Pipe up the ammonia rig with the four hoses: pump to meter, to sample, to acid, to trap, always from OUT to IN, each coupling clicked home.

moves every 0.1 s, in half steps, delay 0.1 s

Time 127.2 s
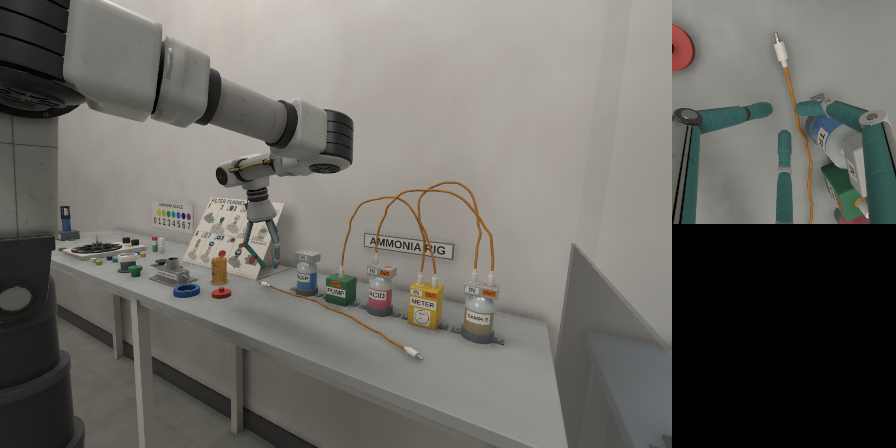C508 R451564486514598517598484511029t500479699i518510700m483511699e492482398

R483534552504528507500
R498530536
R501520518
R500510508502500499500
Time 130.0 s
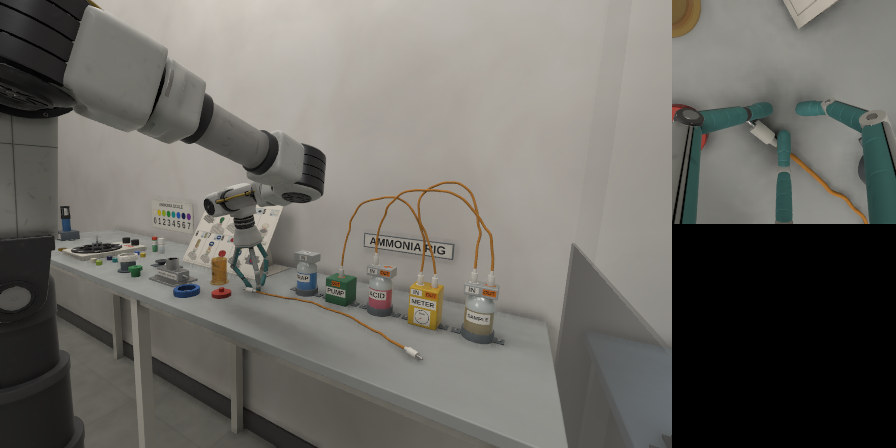C508 R439584491512598518599490492028t500480700i518510700m482510700e482496403

Rt500498500m497500500
hold
hold
R501496502
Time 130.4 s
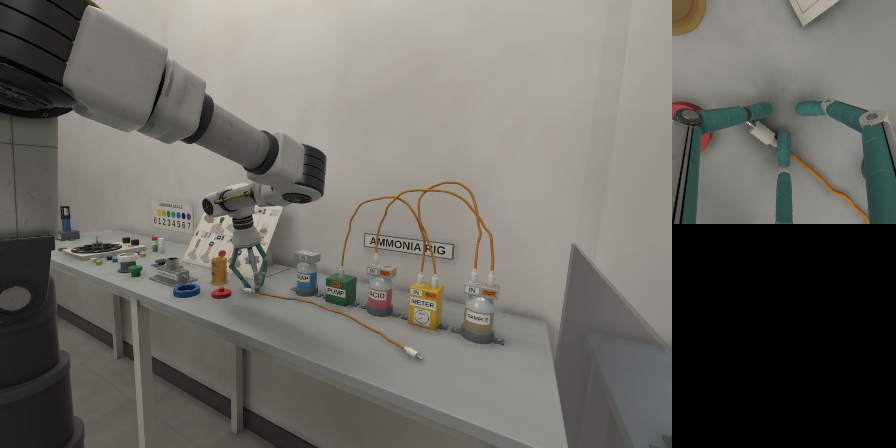C508 R439584490512598518599490492028t500480699i518510700m482510699e481496403

R502490508
R504474507m498500501
R504458505501500502500m500500501
R507456496502502516500t500501500m502500500
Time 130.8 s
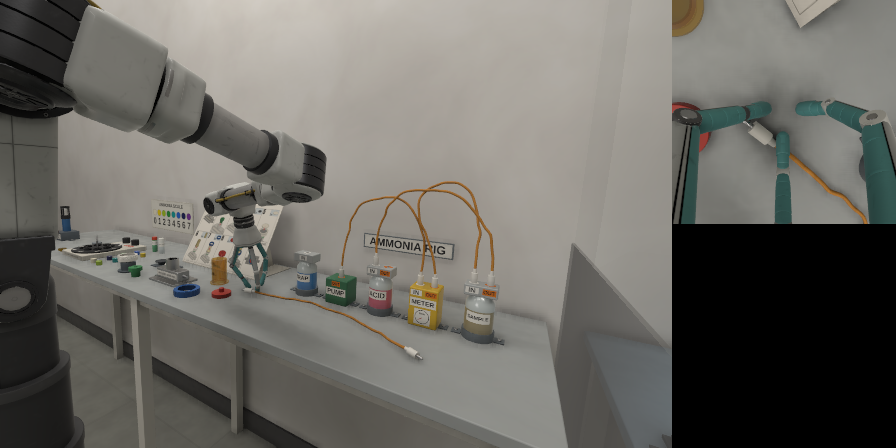C508 R440583491511598518599490492031t500478700i518510700m480510700e481495403

R514466490505506534500
R522476483506512552500
R528482480506514560500e569524412
R529484477506514565500e562528410
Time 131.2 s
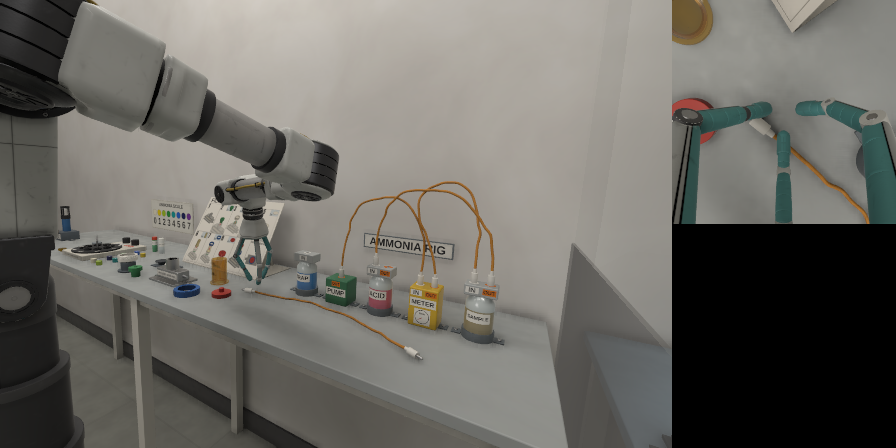C508 R441577490497598520599506489029t500479700i518510700m481510700e489495396

R527488478504514565500e549530416
R526492480502512566500
R526496480499512565500
R522500483498510559500
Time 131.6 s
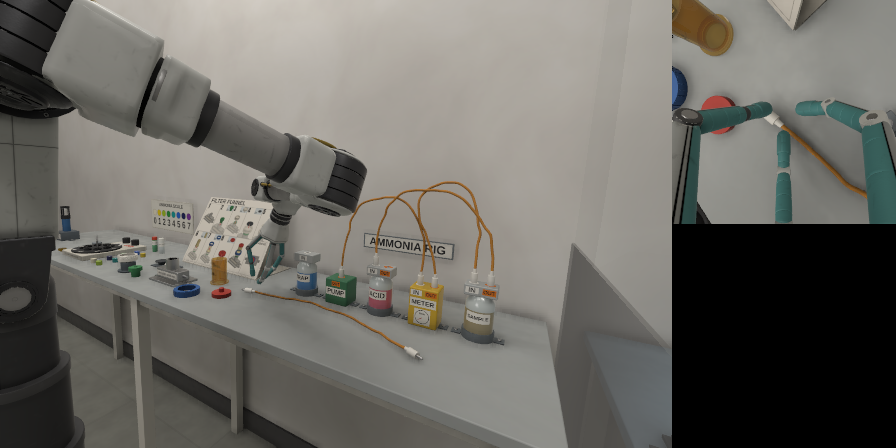C508 R444575486462589524588543482029t500479700i518510700m482510700e498500382

R517500487497508549500
R510500491498504536500
R507500494499502525500
R503500495498502515500
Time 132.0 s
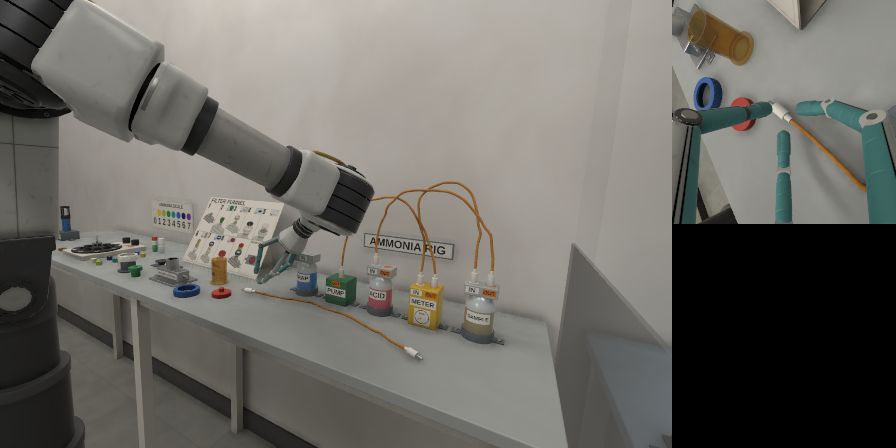C508 R446574484437574526570568477029t500479700i518510700m482510700e499506375

R503500497
hold
hold
hold
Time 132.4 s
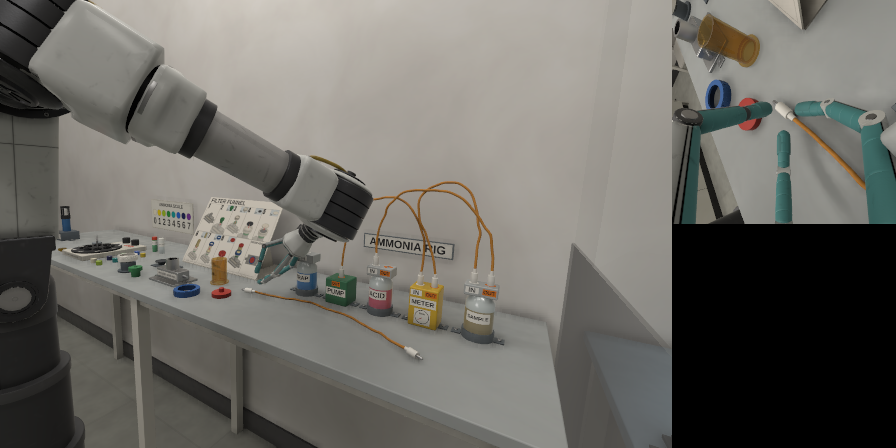C508 R446574484433569526565572476029t500479700i518510700m482510700e499508374

R485510500
R474524497
R462538498
R462542498500498500500
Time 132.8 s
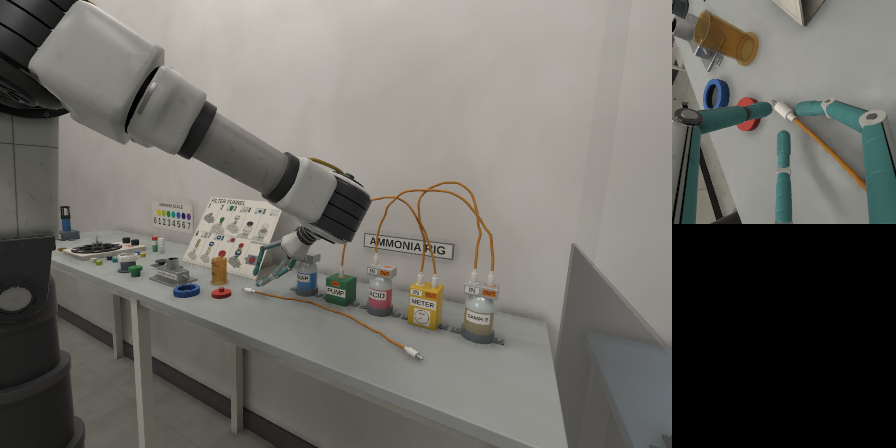C508 R444576483433570525565572476029t500479700i518510700m482510700e498509374

R469538500
R479532500
R489524499
R494516500
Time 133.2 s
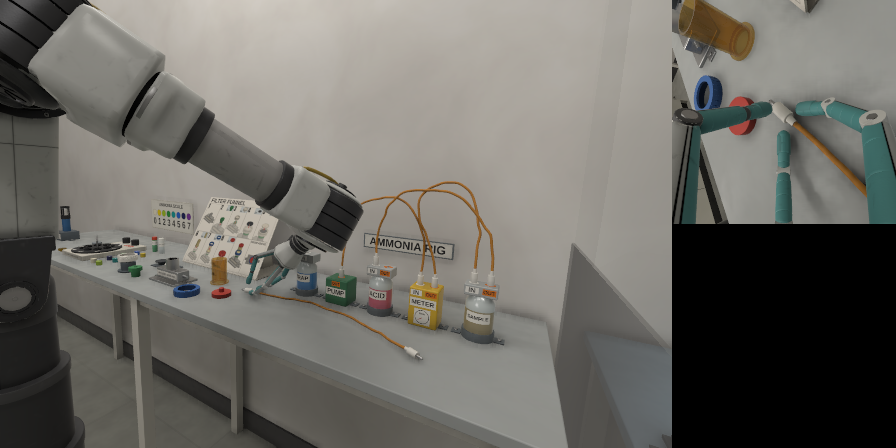C508 R440583483432569525565572476029t500479700i518510700m482510700e495513375

hold
R496506499
Rm500503501
Ri501504501m500504501
Ri501505501m500505501
Rt500503500i490497501m510497501
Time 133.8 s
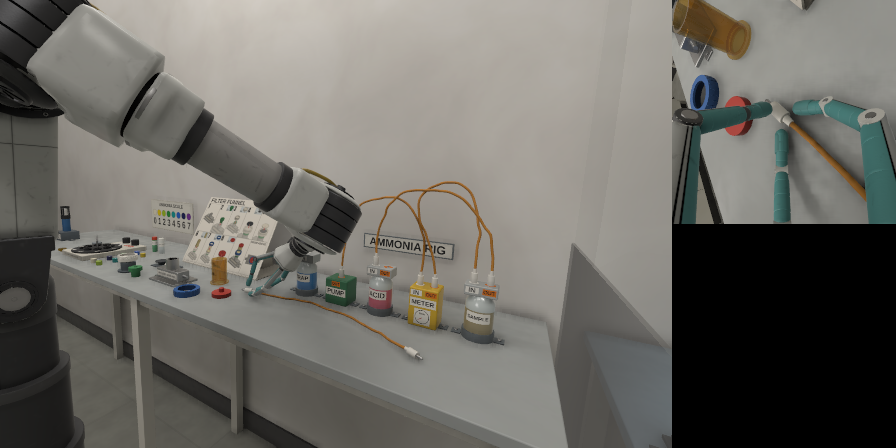C508 R440584483433569525565572476027t500479700i518507699m482507699e495513375

Ri481492494m519493494
Rt500503500i483493494m517493494
Ri488495494m512495494
Ri490499496m511498496
